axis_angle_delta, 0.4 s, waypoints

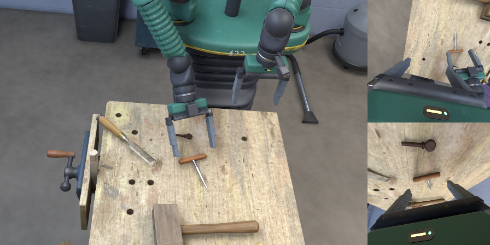R 519 -150 57, 63 22 -74, -32 95 0, 110. L 473 8 226, 0 0 -100, 0 -100 0, 110. Camera 1463 -377 1158, -68 13 -72, 7 99 12

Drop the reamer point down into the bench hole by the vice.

right position: 0.2 0.0 -3.7; rotation: -0.64 -0.21 -0.74 0.6
left position: 0.0 0.0 0.0; rotation: -0.72 -0.69 -0.07 0.1
